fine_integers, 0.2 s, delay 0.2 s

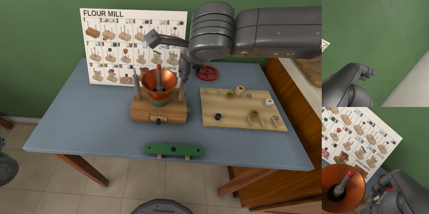R 503 -41 977, 4 3 -100, 100 -1 4, 9, tips 15 34 124, 24 57 126, 7 58 125, -10 43 56, -22 42 51. L 309 441 1122, 0 0 100, -97 -26 0, 96, tips 15 11 123, 21 -104 125, 4 -105 125, -12 -105 122, -28 -103 103. Base. Head 4 45. Camera 132 7 1292, 62 4 -79, 6 -100 -1
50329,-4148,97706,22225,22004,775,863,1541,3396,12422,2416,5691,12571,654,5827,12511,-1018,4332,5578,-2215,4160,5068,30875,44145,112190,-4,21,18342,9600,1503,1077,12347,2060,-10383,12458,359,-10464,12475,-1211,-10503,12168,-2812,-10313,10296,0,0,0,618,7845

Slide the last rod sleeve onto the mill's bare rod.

50303,-4148,97008,22223,22005,794,0,1641,3994,12222,2315,5288,12370,654,5626,12411,-1029,4356,5566,-2183,4160,5061,30851,44146,112194,-12,14,18343,9600,1534,1060,12352,2094,-10416,12427,361,-10522,12497,-1206,-10498,12172,-2800,-10295,10365,1,-12,1,620,7847
